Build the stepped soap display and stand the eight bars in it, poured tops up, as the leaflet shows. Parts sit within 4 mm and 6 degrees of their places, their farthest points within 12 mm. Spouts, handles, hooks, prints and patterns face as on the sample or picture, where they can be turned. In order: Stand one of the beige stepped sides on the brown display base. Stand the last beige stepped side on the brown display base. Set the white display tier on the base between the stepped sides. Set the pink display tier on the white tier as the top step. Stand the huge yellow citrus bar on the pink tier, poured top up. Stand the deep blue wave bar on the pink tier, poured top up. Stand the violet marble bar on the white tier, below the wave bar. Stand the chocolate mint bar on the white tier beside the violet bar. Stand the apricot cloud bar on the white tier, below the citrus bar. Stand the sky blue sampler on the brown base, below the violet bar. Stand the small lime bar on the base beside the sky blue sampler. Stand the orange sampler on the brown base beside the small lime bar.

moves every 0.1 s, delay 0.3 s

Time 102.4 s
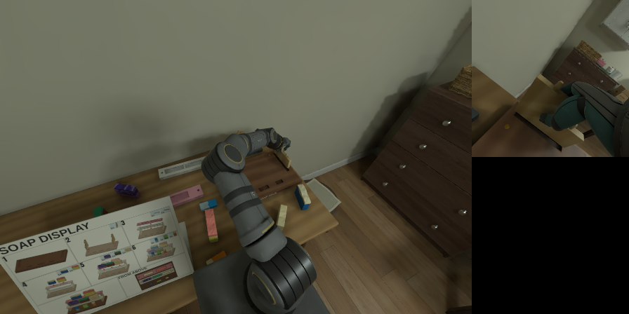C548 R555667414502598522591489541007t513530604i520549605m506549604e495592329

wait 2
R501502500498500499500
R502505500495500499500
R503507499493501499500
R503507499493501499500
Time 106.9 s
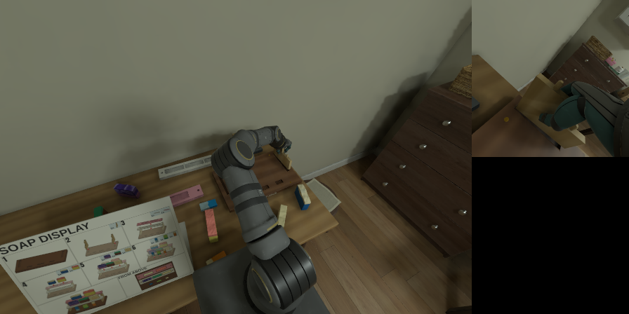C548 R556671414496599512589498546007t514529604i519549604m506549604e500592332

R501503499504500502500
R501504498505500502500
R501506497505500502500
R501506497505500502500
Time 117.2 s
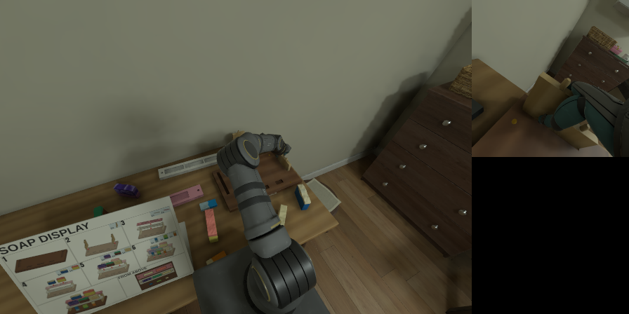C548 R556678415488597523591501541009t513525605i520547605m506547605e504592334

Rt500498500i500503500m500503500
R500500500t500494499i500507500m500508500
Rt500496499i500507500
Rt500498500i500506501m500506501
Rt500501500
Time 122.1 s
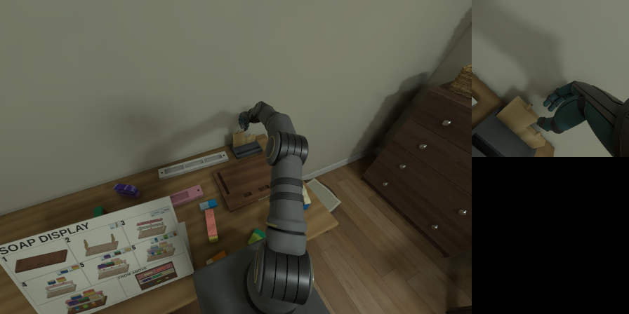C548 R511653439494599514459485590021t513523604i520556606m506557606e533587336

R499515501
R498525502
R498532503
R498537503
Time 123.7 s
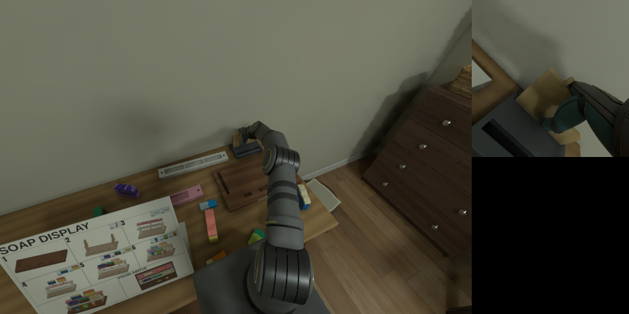C548 R510677441493599514459485590020t513523604i520555606m506555606e533604340

Rt499504500i500493499m500494499
Rt499504500i499499500m500499500
Rt500506498i498497499m499497499
Rt501514495i498493497m499494497
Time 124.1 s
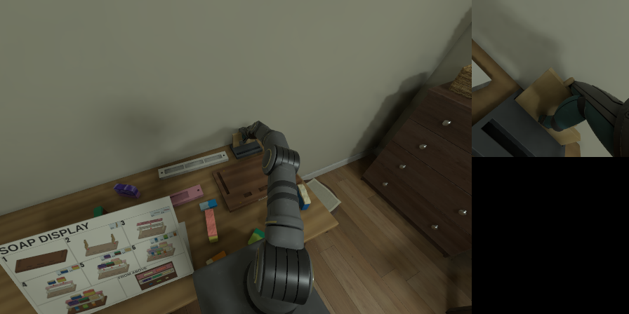C548 R510677441493599514459484590010t513527604i521549606m506549605e533604340

Rt502519492i498489496m499490495
hold
Rt502519492i498489496m499490495
Rt502519493
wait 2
R500494500
R500488500
R500480500500501500500
R500475500500503500500
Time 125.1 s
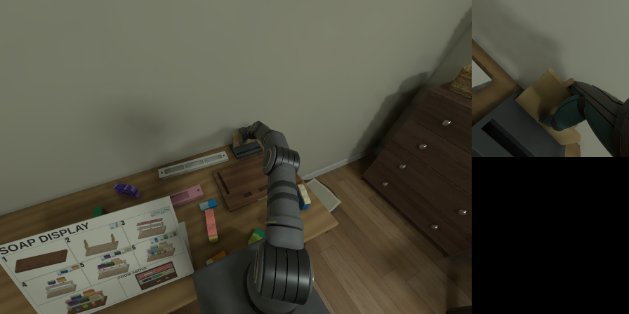C548 R510677441493599514459485590007t513528604i520548605m505548605e533604340

R499472500497508499500
R499472499494513498500
R497476498491517497500
R497483496490519497500
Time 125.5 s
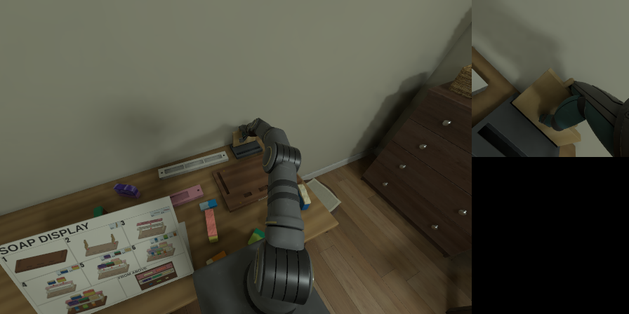C548 R510671441494599514461485591007t513528604i520547605m505548605e532598339

R495488494490520496500
R493491491490521496500
R490491486491522495500
R489490481492522495500
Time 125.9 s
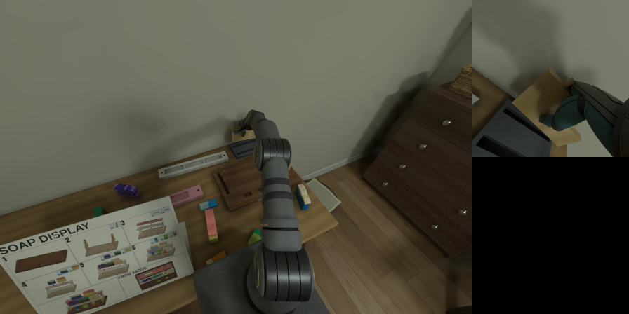C548 R509664440498600505478495597007t513528604i520547605m505548605e522593338

R488489477495522495500e461484485
R489488474497523495500
R490491473499523495500
R491495472501523494500
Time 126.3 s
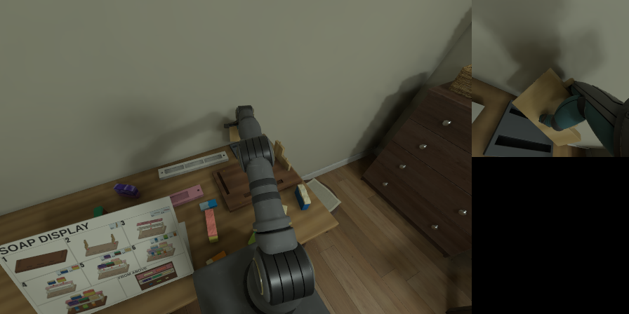C548 R506661434504600494503506600007t513528604i520547605m505548605e510590335

R491500468502523494500
R488504464504523495500
R486507459504523496500
R484508456505523496500
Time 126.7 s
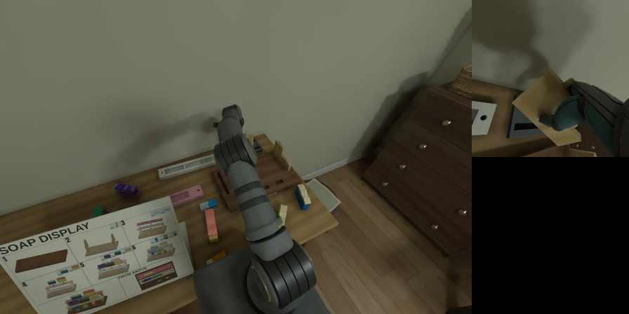C548 R503659426507599492526506596007t513528604i520547605m505548605e501586330

R482510453505523496500
R481510452505523496500
R481511451504523497500
R481512451504523498500
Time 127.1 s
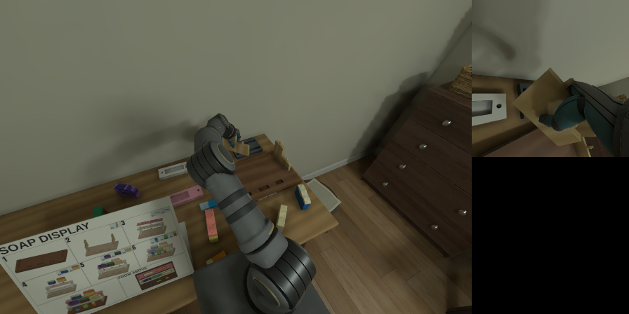C548 R499660414510599494551500586007t513528604i520547605m505548605e487584320

R481512452504523499500
R481513454504522499500
R483511460503520499500
R486510467502518499500
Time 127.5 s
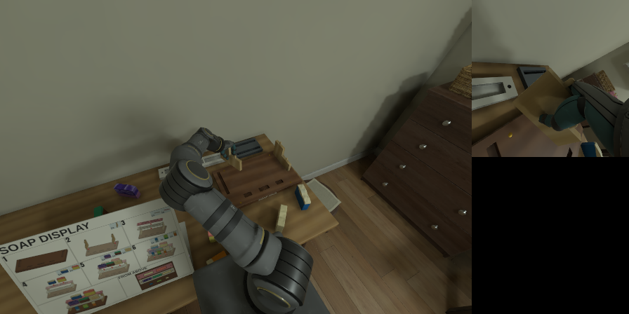C548 R493664398512599497572493569007t513528604i520547605m505548605e476586307

R492509478501513500500
R496509487500509500500
hold
hold
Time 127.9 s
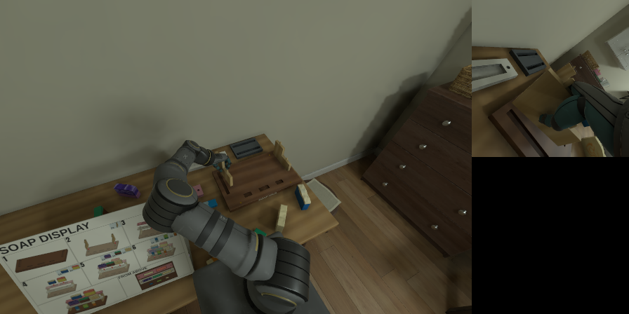C548 R487668382513599499587489548007t513528604i520547605m505548605e469590298

R500500500
hold
hold
R501502500501500500500
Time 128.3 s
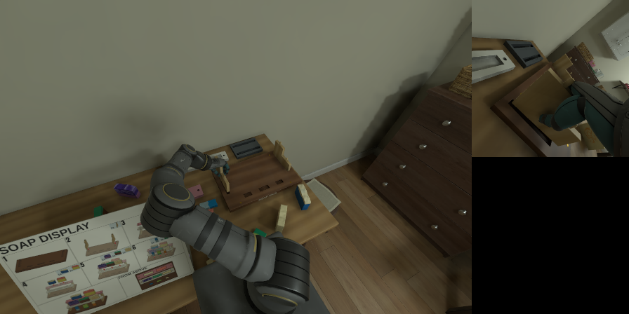C548 R486670380513599498590489543007t513528604i520547605m505548605e469591298

R502505501502501500500
R502507501
R501507501
R500506501
R500505501
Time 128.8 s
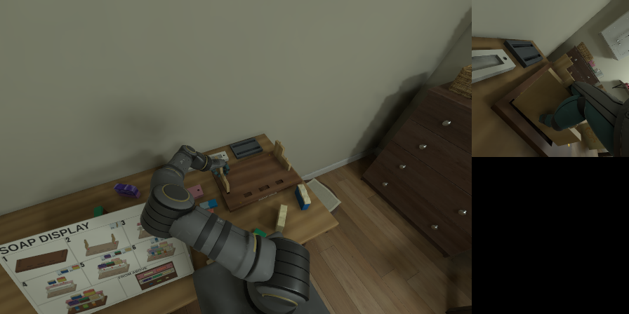C548 R486671380513599499590489542007t513528604i520547605m505548605e468591298

R500503502
R500502503
R500502502502500500500
R500504501504500501500
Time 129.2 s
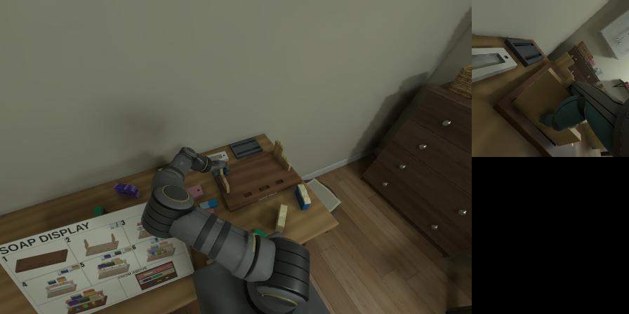C548 R486673380513599500590488542007t513528604i520547605m505548605e468593298

R501505499505500502500
R501506498505500503500
R501506498505499503500
R501507499504499502500
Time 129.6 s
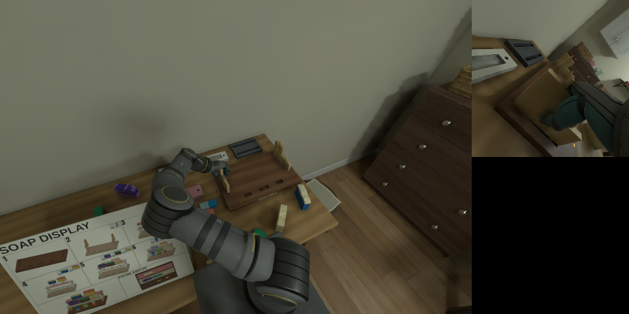C548 R486674381512599503590488542006t512528604i520547605m505548605e468594298

R501506499503500501500i497489495m500491496
R501505499
hold
hold
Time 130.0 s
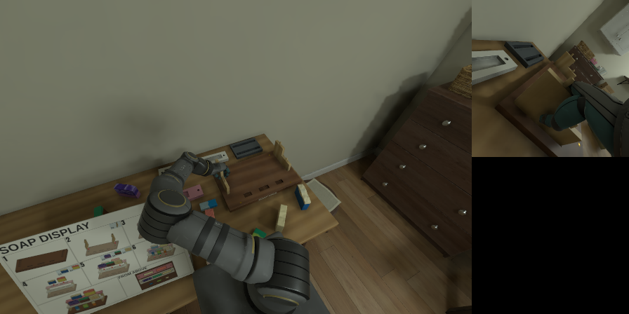C548 R486675380510599508590488541006t512528604i520547605m505548605e467594295

hold
R501506500
R501509501499500500500
R501511501498500500500
R501512501
R501513500498500500500
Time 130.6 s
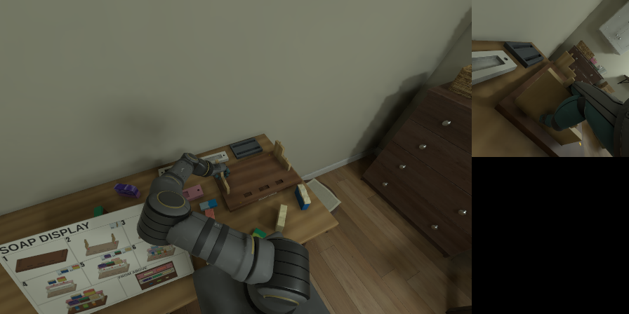C548 R486676380510599509590488541006t512528604i519547605m505548605e467594295

R501514500
R501515500
R501516501498500500500
hold
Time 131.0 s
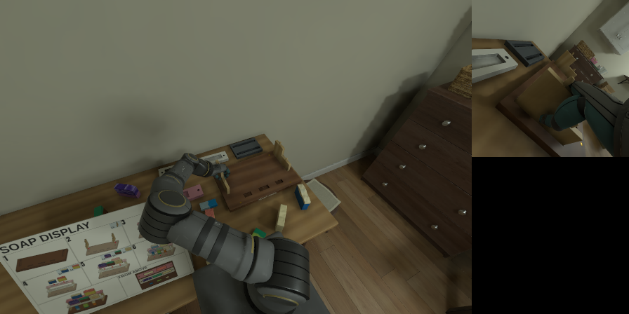C547 R486677381510599508590488541006t512528604i519547605m505548605e467595297

hold
R501516500
hold
hold
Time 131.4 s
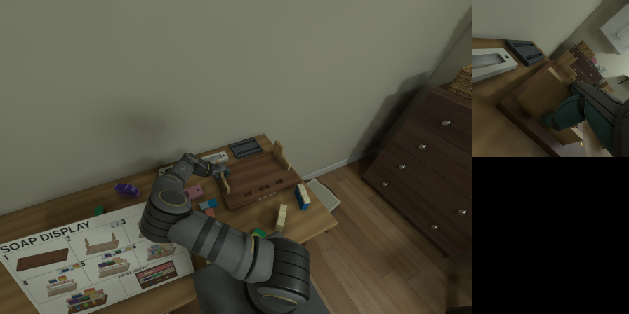C547 R486677381510599507590488541006t512528604i519547605m505547605e467595298

R501511500
R501506500
R501502500
R501499500
R501499500
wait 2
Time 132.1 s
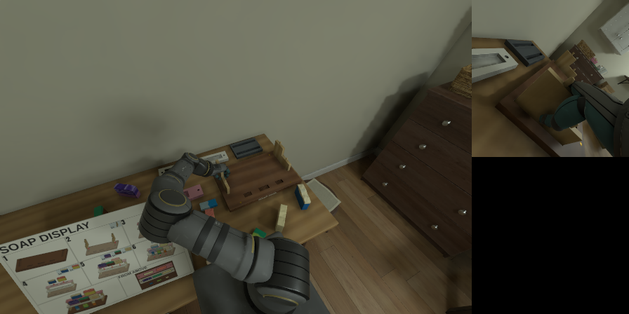C548 R486676380510599507590488541006t513528604i519547605m505548605e467594296

hold
hold
R502499500
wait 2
Rt501515494i499492497m499493496
Rt500505499i500497499m500498499
Rt500499500i500501500m500501500
Rt500499500
Rt500499500i499502500m500502500
Rt500499500i500503500m500503500
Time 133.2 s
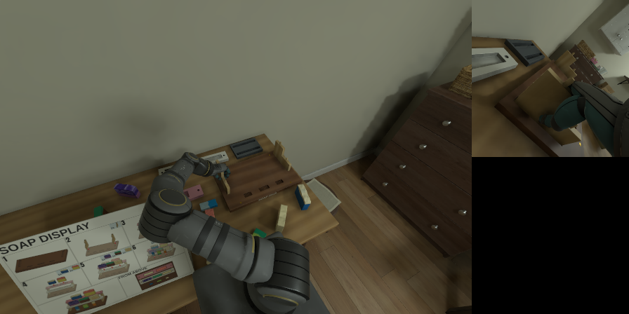C548 R487676380510599506590489541010t513526605i520548605m505549606e467594296

Rt500495500i500506500m500507500
Ri500506500
Rt500497500i501504500
Rt500501500i501502500
hold
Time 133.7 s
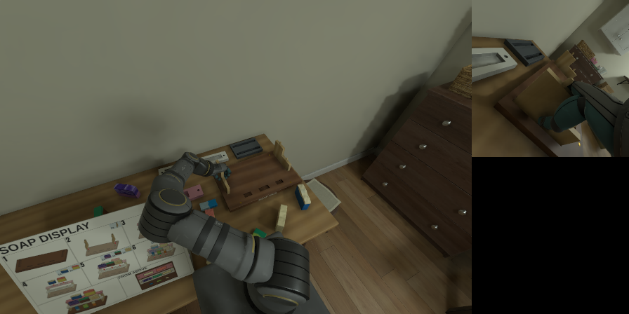C548 R487676380510599506590489541018t513523605i519553605m505553605e467594296

Rt500501500i500501500
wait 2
R500489500
R500476500
R499459500
R499450500t500498500i500502500m500503500
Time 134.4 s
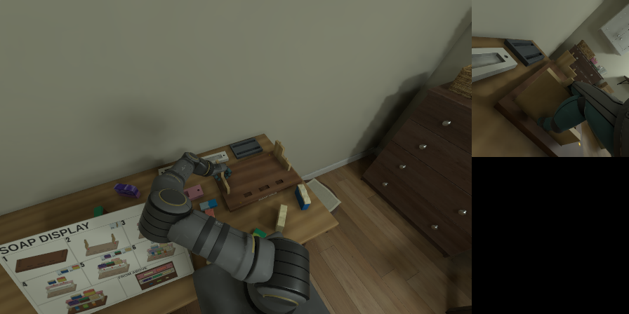C548 R487676380510599506590489541021t513522605i520556605m505556606e467593296

R496454502499496500500t500492500i500508500m500508500
R495464505498492499500t500487500i500513500m500513500
R491475512497486498500t500483500i500516500m500516500
R487482517497481497500t500482500i500517500m500518500
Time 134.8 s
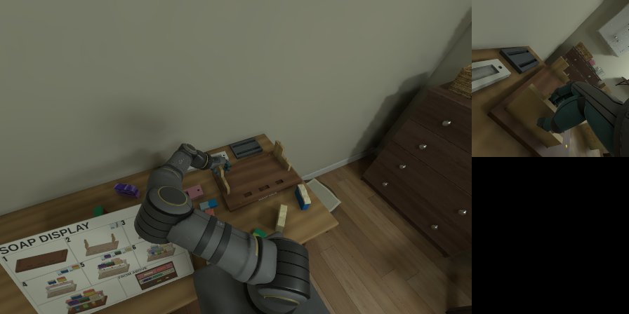C548 R486661380510599506590489542026t513520605i520559605m505559606e469585293

R485486520497478496500t500485500i500514500m500514500
R485489520497477495500
R487490518497477495500
R488492515497477495500
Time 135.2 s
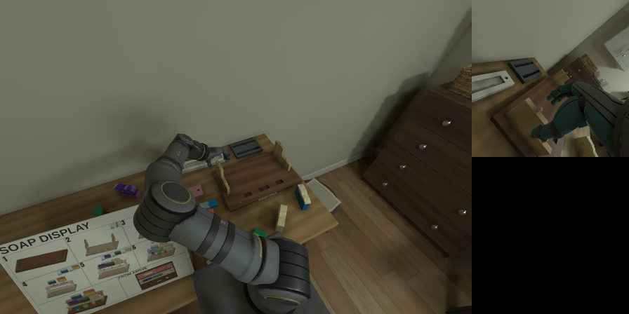C548 R482654384512599504580488559067t513500605i520579606m505579606e471581293

R490495511497476495500
R491498509497476494500
R491502507497477494500
R489505507497477494500
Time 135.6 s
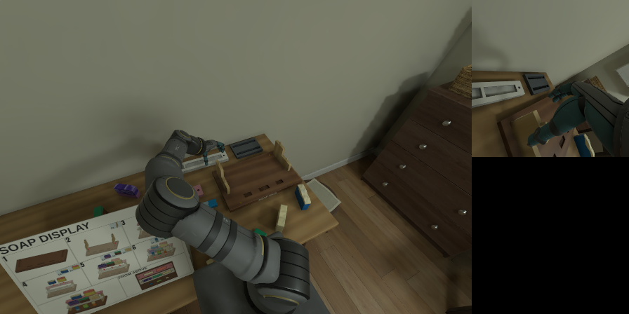C548 R478651389516599504563486576074t513495605i520583605m505582606e472580294

R485510508496477494500
R481514510496477494500
R476518513495477494500
R472522515495477495500
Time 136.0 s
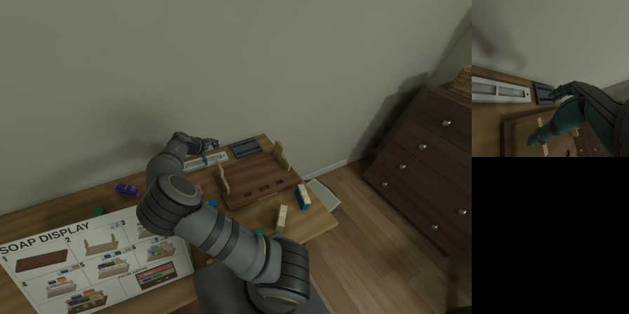C548 R475652391522597506539486591074t513495605i520583605m505582606e474578294

R469524516495477494500
R468524517495478494500
R468524517495478494500
R469524516495478495500
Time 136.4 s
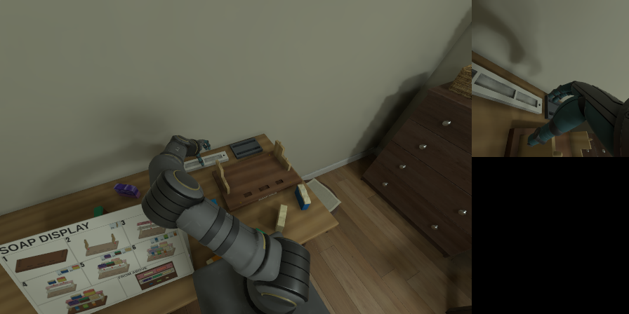C548 R467658396527596507512489599074t513495605i520583605m505582606e474580298

R471523515495477495500
R474521513496478496500
R479517511497481496500
R486514508498485497500
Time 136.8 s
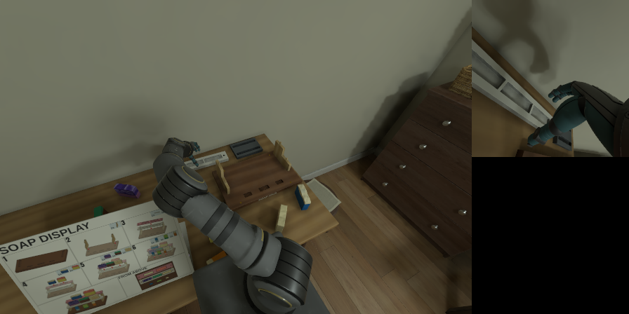C548 R455667401533594510483496598074t513496605i520583605m505582606e475588307

R493514505499490498500
R498515502
R501512501
hold
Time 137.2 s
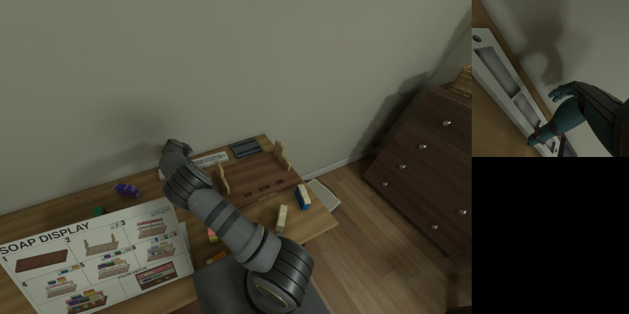C548 R449672404535593513465500594074t513496605i520583605m505582606e476592312

hold
hold
hold
R502506501
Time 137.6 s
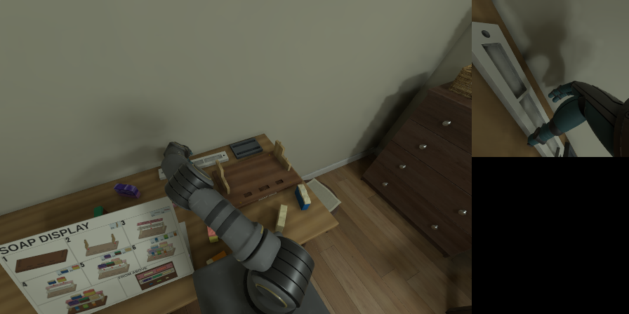C548 R449676405535593514462500593074t513496605i520583605m505582606e476594313

R502512501t500501500i500497500m500498500
R504519502t500503500i500495500m500496500
R504520502
R504519502t500503500i500497500m500496500
R503515501t500503500
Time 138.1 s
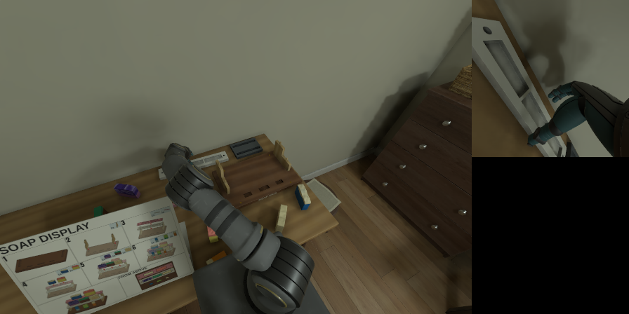C548 R449679405535593514463500593071t513497605i520580605m505581606e476596314

hold
Rt500499500m500500499
R501501500t500504500i500497500m500497499
Rt500510500i500494500m500494499
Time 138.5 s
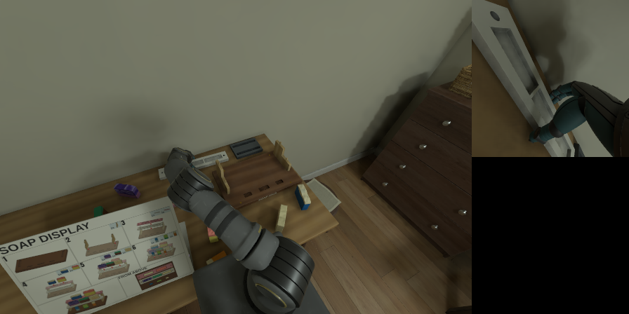C548 R450684405535593514463500593064t513500605i520577605m505577606e476600315

Rt501517500i500491500m500491499
Rt501519499i499488500m500490499
Rt501518498i500488499m500489499
Rm500489499
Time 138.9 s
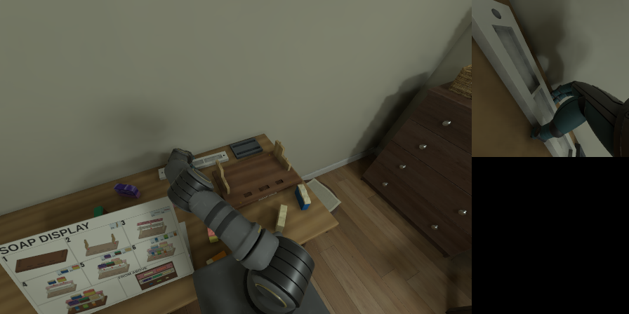C548 R450685406534593514463500593053t513507605i520573605m505573605e476600315

Ri500488499
Rt500518497
Ri499490499
hold
R501500500
hold
R502494500
R504484500
R511471500
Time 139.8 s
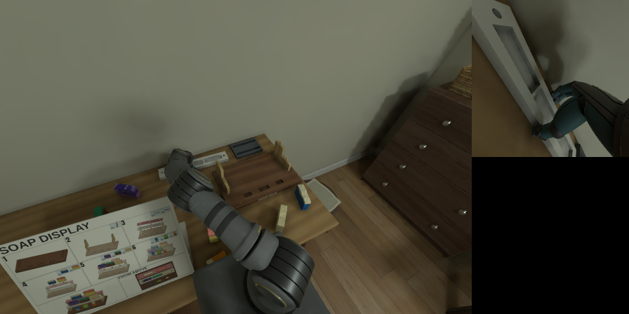C548 R450685405534593514463500593051t513508605i519571605m506571605e476600315

R523459499
R535452498499499501500
R544448498
R549447497498499501500
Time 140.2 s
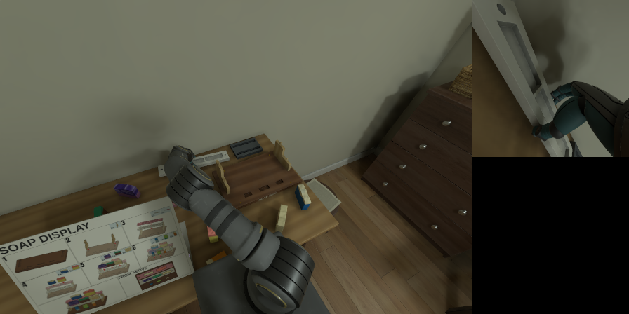C548 R452679405535593514463500593051t513507605i520571605m506571605e476597314

R552447497498499500500
R554449496498499500500
R555450495498499501500
R554455494498498501500
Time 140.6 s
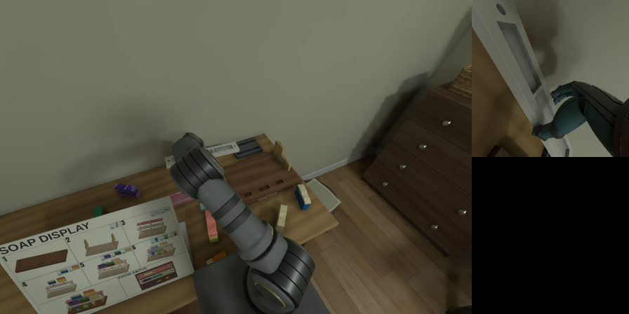C548 R468660405533593513461501592051t513507605i520571605m506571605e487575312

R552462492498498501500
R551475488499497501500
R552489482499497501500
R556500477
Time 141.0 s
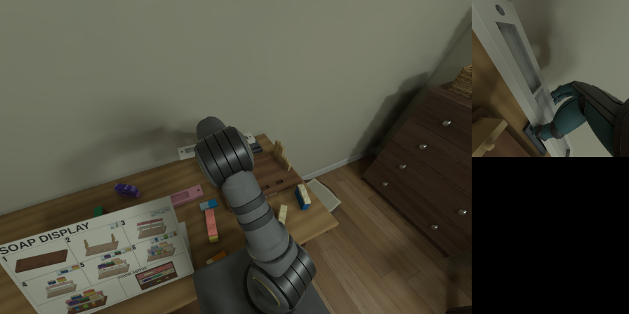C548 R484647403532594512460502591051t513507605i520571605m506571605e498564309

R560506473500498500500
R562511471
R560516472501500500500
R552523475501501500500
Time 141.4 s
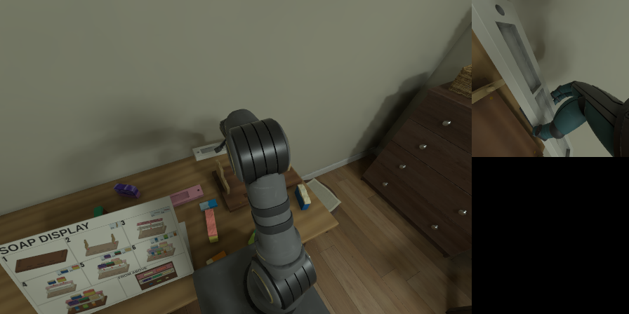C548 R504643396531594513456502590051t513507605i520571605m506571605e514554303

R539531481
R525534488501501500500
R513532494
R506524498
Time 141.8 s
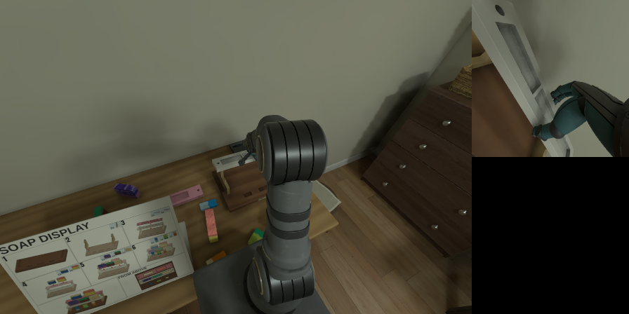C548 R521649388531594514456501590051t513507605i520571605m506571605e522552301

hold
R501504500
hold
hold
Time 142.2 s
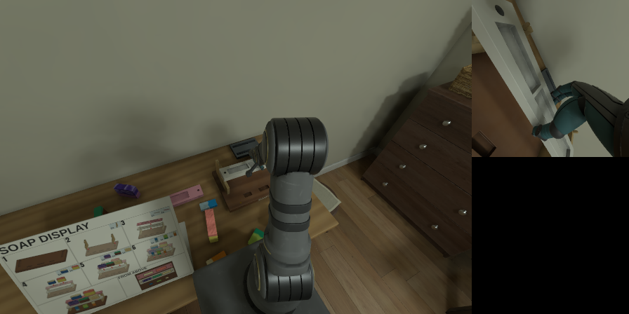C548 R526659386531594515457500590051t513507605i520571605m506571605e525554306

hold
hold
hold
R499499501
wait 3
R499504500501500498500
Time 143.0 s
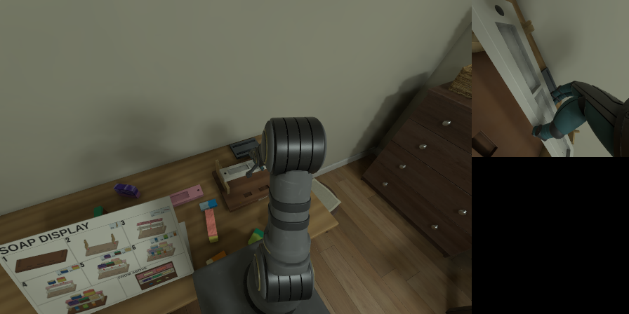C548 R526659386531594514457500590051t513507605i520571605m506571605e525554307

R498508500503500496500t501519498i500491500m499490498
R498510500503500496500
R499509500
R501508500
R500507500
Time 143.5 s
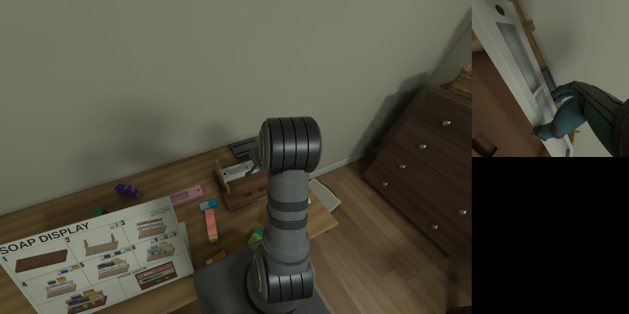C548 R525661386532593515457500590051t513507605i520571605m505571605e522555307

R500506500
R500505500
R500503501
R500502501
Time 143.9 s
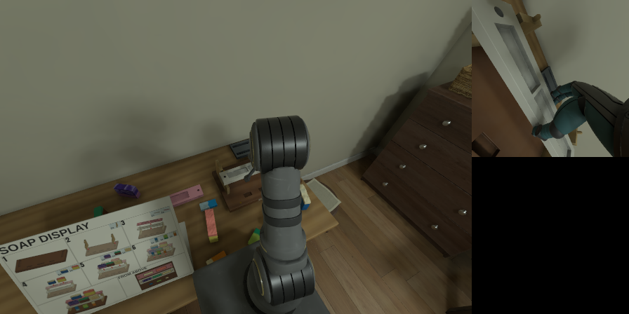C548 R525664386534592517457499590051t513507605i520571605m505571605e520556309

R500502500
R500503500500500499500
R500504500
R500504500501500498500
